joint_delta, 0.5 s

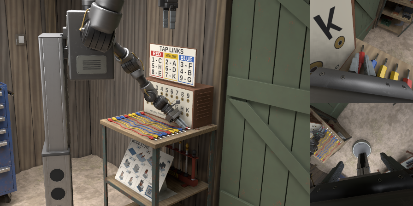R joints 161 9 -124 113 -40 57 -161, 379 -77 1444, 0 0 -100, 0 -100 0, 110. L joints 49 39 -116 48 21 15 -103, 609 379 821, 63 -44 -64, -64 -76 -10, 15. Torso joints 930. Base. Camera 1 -1576 1510, 20 94 -26, 98 -21 2

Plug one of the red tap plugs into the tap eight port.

R500500499500500500499500 L551631515859483174519485 B500500500
